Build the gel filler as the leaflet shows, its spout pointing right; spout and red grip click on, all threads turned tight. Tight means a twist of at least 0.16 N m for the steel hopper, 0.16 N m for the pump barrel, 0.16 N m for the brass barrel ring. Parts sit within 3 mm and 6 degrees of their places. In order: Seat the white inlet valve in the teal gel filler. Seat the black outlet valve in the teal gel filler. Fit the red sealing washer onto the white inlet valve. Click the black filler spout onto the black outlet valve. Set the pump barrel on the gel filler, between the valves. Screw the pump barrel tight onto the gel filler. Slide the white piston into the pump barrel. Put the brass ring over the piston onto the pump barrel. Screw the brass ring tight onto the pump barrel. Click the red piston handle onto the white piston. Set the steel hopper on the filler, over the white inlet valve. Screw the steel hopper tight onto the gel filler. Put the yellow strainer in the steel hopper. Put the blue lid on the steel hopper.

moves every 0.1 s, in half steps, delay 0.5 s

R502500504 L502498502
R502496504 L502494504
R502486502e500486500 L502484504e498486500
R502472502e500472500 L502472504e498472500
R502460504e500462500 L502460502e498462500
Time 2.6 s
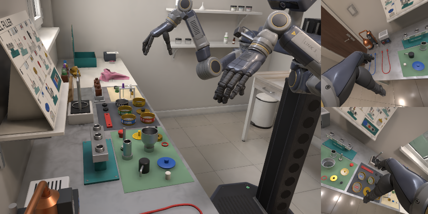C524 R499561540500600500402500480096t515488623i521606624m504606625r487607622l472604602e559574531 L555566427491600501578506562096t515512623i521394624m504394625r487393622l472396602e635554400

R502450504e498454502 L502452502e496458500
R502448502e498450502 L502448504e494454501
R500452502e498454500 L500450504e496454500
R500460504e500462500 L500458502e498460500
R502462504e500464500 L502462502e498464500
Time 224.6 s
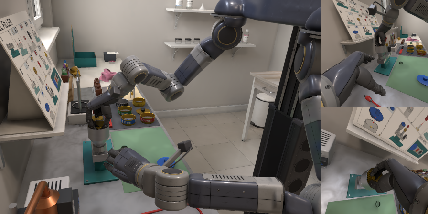C524 R453605437500600500401500515010t515535623i524560626m506558624r490543556l478542551e514588495 L485612395494574567582543461096t515512623i521394624m504394625r487393622l472396602e584588338

Rt499494501m501517504e526512463
Rm501518504e524510463
Re524508463
Rt500493501e524506463
Re522504463
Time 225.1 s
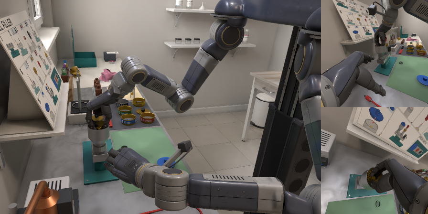C524 R453605437500600500401500515010t515534624i524560626m506558624r490543556l478542551e523595484 L485612395494574567582543461096t515512623i521394624m504394625r488393622l472396602e584588338

R494492503m501519504
R496476504
R497458506498500500500t500494501
R503444508t500499500m500513502
R524450513496504500500t500503500i500501500m500495499r500499502l500499502
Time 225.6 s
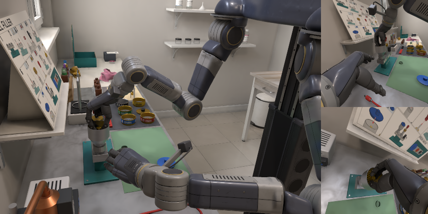C524 R453605437500600500401500515010t515534624i524560626m506559624r490543556l478542551e530597474 L485612395494574567582543461096t515512623i521394624m504394625r487393622l472396602e583588338

R547466521492510501500t500504500m500487498r501497503l501498503
R570492530488516501500m500486498r500498506l501498506
R583516537484520504500m500492498r500499504l500500504
R587534538481524506500r500500503l500500503
R589544538481526506500i499500500r500500502l500500502
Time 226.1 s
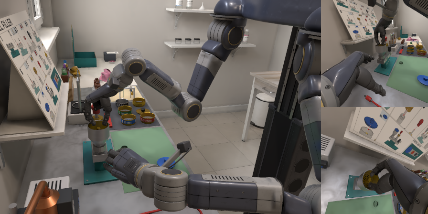C524 R452598438500600500401500515026t515528625i524560626m507577628r490543556l478542551e528596469 L484612395494574567582542461096t515512623i521394624m504394625r487393622l472396602e584588338

R587552538481526506500r500500502
R585554537481526506500r500500502
R584558535481526508500r500500502l501500501
R582560535483526510500r500500502
R582564533483526510500
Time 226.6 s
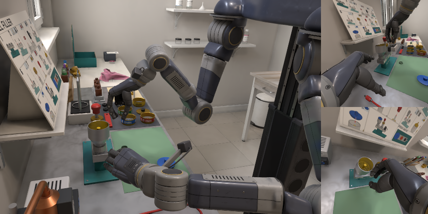C524 R471597445495599487405499531015t515531625i524561626m507562625r490540562l478540557e544602476 L484612395494574567582543461096t515512623i521394624m504394625r488393622l472396602e584588338

R580566533483526510500l500499501e611426592
R578568531483526512500e594418580
R576570530483526514500e577420560
R569566524485522512500
R556558518491516507500
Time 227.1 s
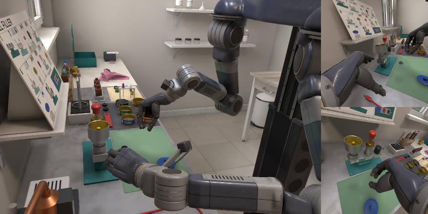C524 R493612454482594472415499553015t515531625i523561626m507562625r490540565l479540559e580600499 L484612395494574567582543461096t515512623i521394624m504394625r487393622l472396602e584588338

R538546512494510505500
R519534506
R508520503
hold
hold
